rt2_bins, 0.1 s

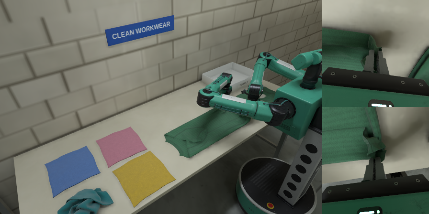R 291 131 75, -2 -3 -100, 0 -100 3, 3. L 528 137 71, -1 -5 -100, 0 -100 5, 8. Base. Camera -368 1295 1025, 69 -43 -58, -56 -83 -5

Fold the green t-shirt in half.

0 128 137 137 126 129 128 247 128 138 138 127 128 127 243 128 128 128
